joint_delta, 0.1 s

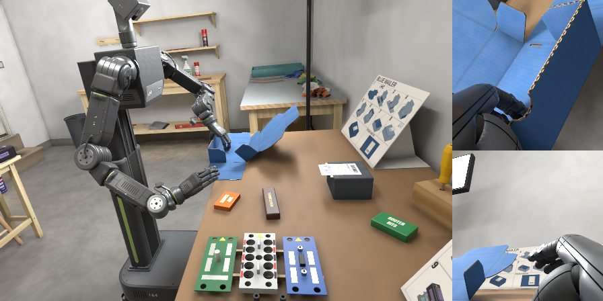R joints -21 27 9 79 154 -64 -91, 378 -294 889, 50 82 -28, 65 -14 75, 81, tips 12 -10 103, 18 89 104, 3 90 105, -11 90 102, -24 88 86. L joints 43 34 -85 121 17 -77 65, 366 23 878, -9 4 -100, -91 40 10, 74, tips 13 3 105, 17 -82 106, 3 -86 104, -10 -77 102, -24 -78 91. Torso joints 814. Base. Camera 619 -1187 1360, -16 91 -38, 99 14 -10

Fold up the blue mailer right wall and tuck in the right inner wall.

R528447506501444519519500t500500499i500500500m500499500r500500500l500500500 L501494498482521501491497t500499500i501500500m500504502r500500500l500500501 B500500500
